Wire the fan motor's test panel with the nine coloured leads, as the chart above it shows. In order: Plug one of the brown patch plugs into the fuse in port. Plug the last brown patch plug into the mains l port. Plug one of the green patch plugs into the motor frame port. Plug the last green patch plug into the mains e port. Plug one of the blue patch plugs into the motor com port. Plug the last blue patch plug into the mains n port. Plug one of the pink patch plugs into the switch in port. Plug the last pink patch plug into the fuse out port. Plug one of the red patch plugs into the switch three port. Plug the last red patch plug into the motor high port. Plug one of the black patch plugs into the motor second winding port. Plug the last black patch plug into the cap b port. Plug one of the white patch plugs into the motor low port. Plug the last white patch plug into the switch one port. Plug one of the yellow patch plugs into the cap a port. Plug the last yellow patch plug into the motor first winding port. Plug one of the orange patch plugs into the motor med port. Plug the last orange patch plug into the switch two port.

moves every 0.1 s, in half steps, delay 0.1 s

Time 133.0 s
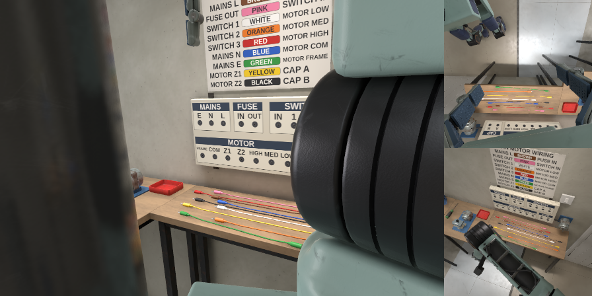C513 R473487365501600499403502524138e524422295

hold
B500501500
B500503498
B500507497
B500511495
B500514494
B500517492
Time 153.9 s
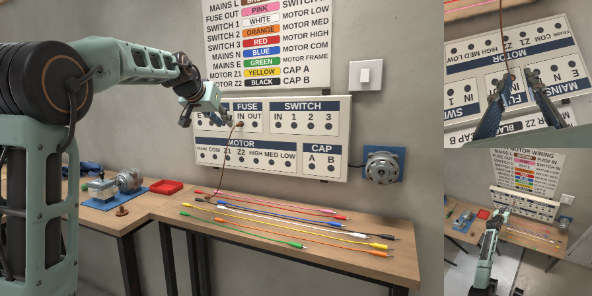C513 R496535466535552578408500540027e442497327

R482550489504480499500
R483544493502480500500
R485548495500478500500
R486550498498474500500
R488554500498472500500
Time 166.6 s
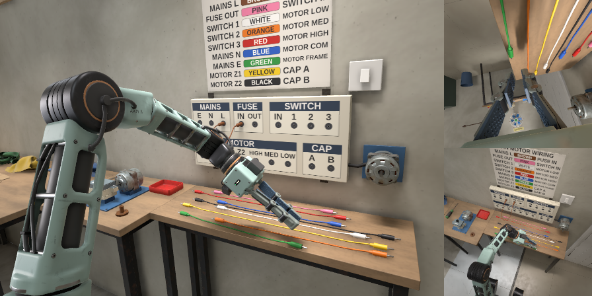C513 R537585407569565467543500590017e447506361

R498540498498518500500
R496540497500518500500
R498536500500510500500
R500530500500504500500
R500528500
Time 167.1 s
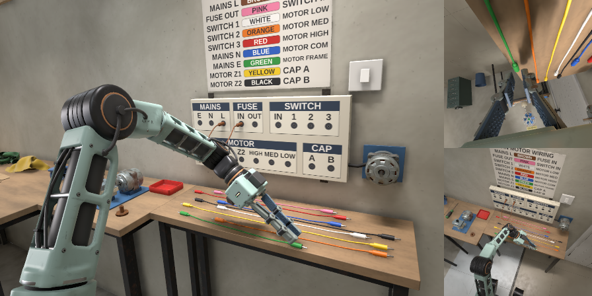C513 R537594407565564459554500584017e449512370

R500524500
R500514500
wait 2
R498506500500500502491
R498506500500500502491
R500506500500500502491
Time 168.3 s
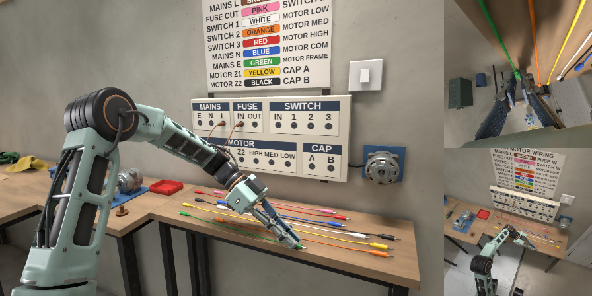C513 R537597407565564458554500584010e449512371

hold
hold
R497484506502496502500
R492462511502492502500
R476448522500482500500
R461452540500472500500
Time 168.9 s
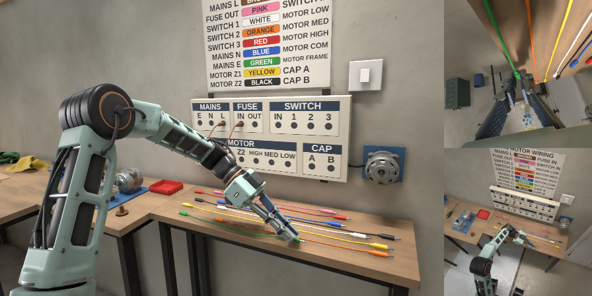C513 R533589410568565465546500589010e447509366

R451460548500466500500
R448466552500464500500
R448472554500464500500
R445474561500462500500
R446480564500464500500
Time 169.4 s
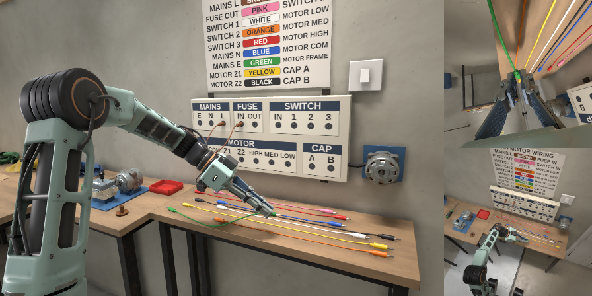C513 R521582424575565487517500599010e442504356

R443482569500462500500
R441484571500462500500
R438486574500462500500
R440488575500464500500
R438488574500464500500
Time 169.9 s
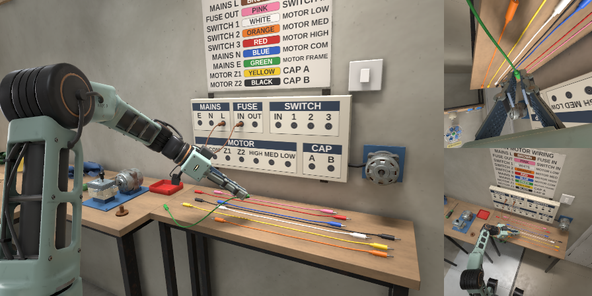C513 R503577445575564516479501598010e439502353

R439486572502464500500
R436486574502462500500
R438484574500462500500
R444484575500462500500
R448482578502462502500
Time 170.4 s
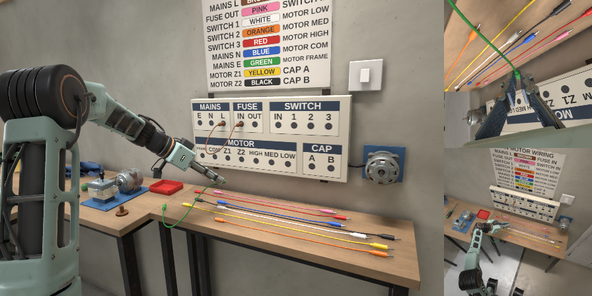C513 R488573464566565538449501586010e437503353

R450478578502462500500
R452476579500462500500
R456478578500462500500
R458476580502462500500
R461476574502466500500
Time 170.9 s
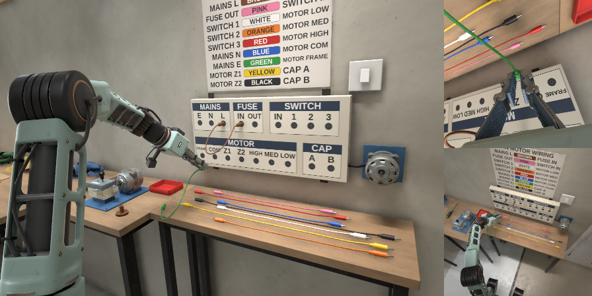C513 R475567487547565560421500561010e439505358

R469478560502472500500
R479486539502480500500
R488492520502488500500
R497498508
hold
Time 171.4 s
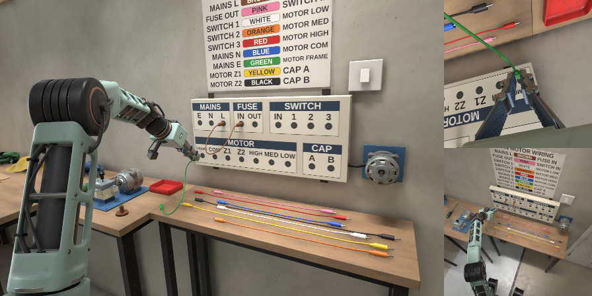C513 R471564495539564566414500551010e442507362

hold
hold
R506498509
R511498520498500498500
R514500523
R511500518
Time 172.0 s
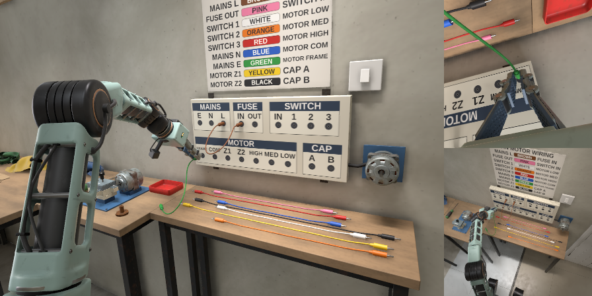C513 R472564498539565565414501551010e442509365

R506500511
hold
hold
R504500503
hold
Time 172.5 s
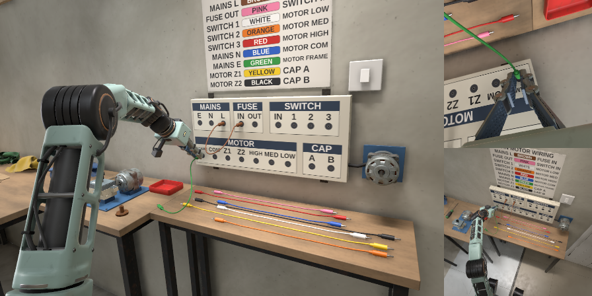C513 R473564499539565565414501551010e443509367

R505500507502500500500
R511500518504500499500
R516500525
R517500529505500497500
R516500527
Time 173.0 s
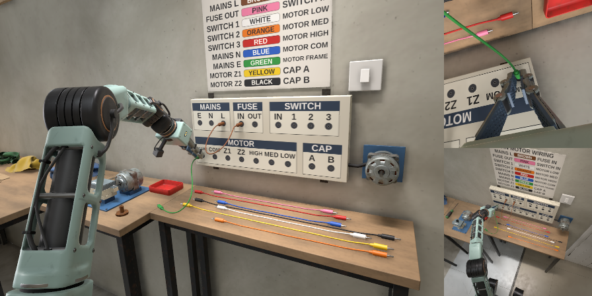C513 R474564502539565565414501551011e443511369

R514500525
R509502516
R503500505502500500500
R498500498500500502500
hold
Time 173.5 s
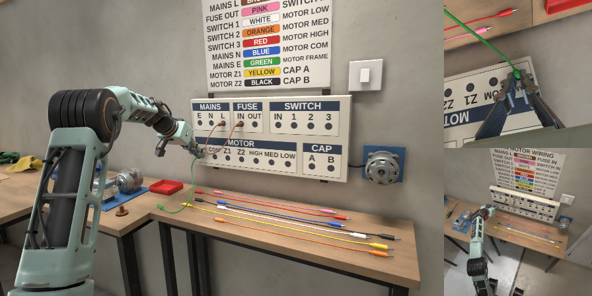C513 R475564502539564566414501551010e443511369

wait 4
R498500498
hold
hold
R498502498500500500510
R497500495
R489486482
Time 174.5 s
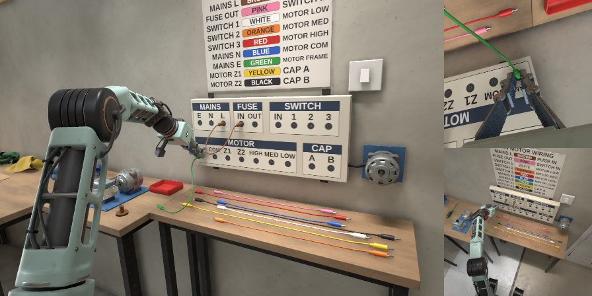C513 R474564502539564566414501551019e443510368

R480470466498498500500
R465466443500488500497
R456476427500480500500
R454488417500472500500
R448504416500466502500
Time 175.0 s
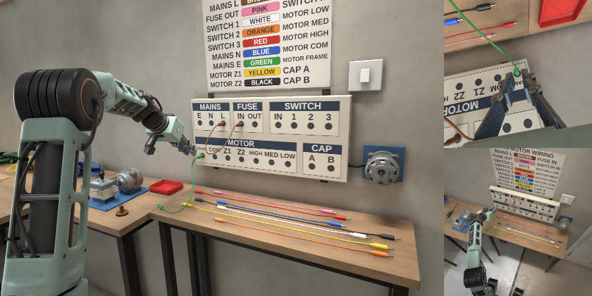C513 R465558486530564571408501538017e442501350

R450518416500462500500
R451530422500462500500
R461536442498464502500
R473536459498468502500
R482536475498470500500
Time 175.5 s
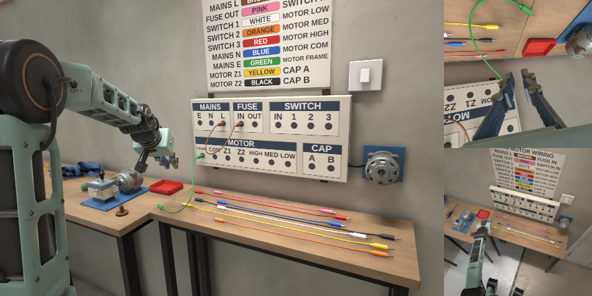C513 R453565468505564577400500506017e441497330

R489532482500468500500
R490530488498466500500
R487532496498466500500
R482534499500462500500
R484534501500462500500
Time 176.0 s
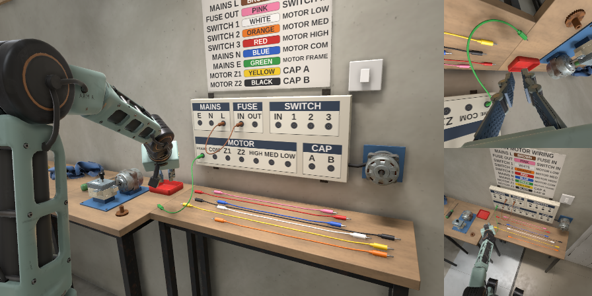C513 R449575465478564574404500471017e444497333

R483534505500462500500
R479536506500462500500
R481536507500464500500
R486528508500472500500
R489520506498480500500
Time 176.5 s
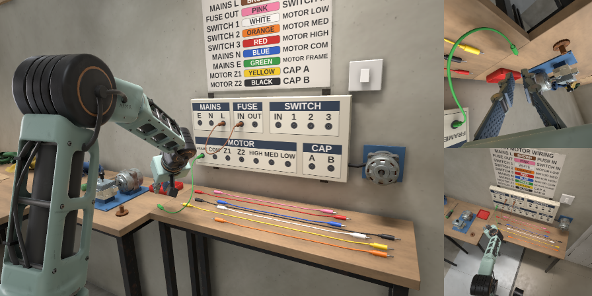C513 R445583467458564564416500445017e453501345

R493510503
R498504500500498500500
hold
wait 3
R502500502
hold
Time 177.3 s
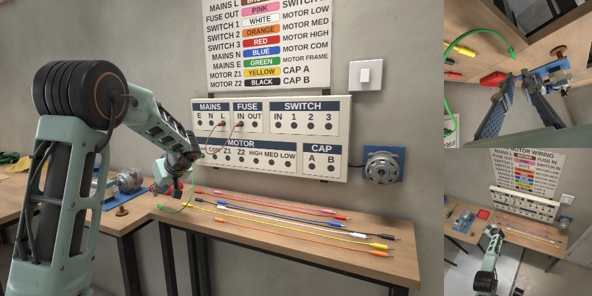C513 R444584467455564562419500442017e454502347

hold
R500504500
R500524500e498504512
R500546500
R498548502
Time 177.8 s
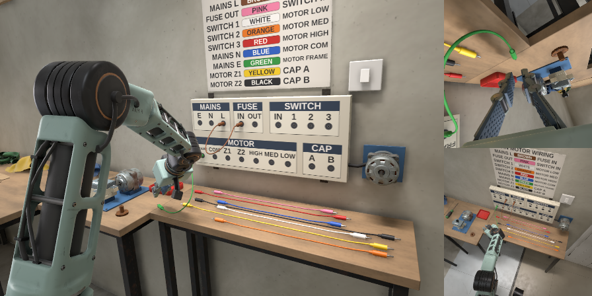C513 R444588467455564562419500442017e455503350

R500540500
R498534500
R500528500
R502516498
R500506498
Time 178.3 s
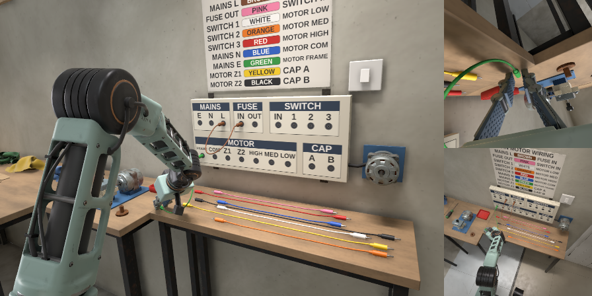C513 R444597467455564563419500442017e457504353

hold
hold
R500504500498500500491
R500504500498500500491
R500506500498500500491
R500504498500500500488
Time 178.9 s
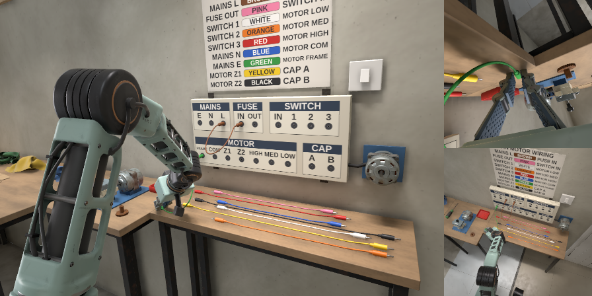C513 R444597467455564562419500442011e457504353

hold
hold
hold
hold
R500482500
R502458500498504500500
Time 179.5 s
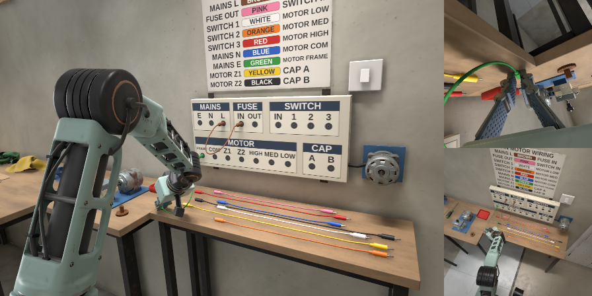C513 R444597467455564563419500442010e457504352

R508436499500516500500
R514432500500528500500
R518432503500534500500
R519436505500536500500
R521438506500536500500
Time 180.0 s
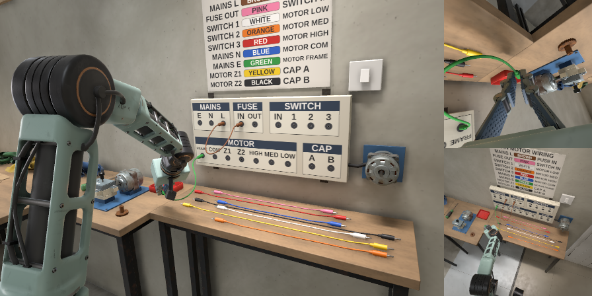C513 R447581468469564570408500460010e448499340

R523436508500536500500
R524434514500536500500
R527432521500536500500
R528432527500536500500
R531432534500538500500
